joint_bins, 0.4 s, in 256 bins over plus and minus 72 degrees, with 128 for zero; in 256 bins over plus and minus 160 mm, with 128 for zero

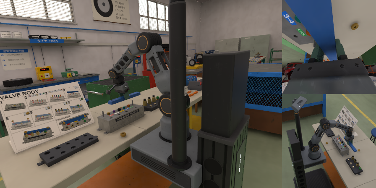R joints 2 19 104 -22 57 -82, 502 -74 982, 2 -31 -95, 100 3 1, 36. Torso joints 465. Base. Camera -321 617 1262, 67 -70 -24, -73 -68 -7

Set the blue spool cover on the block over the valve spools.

109 116 139 130 135 145 0 128 128 128 128
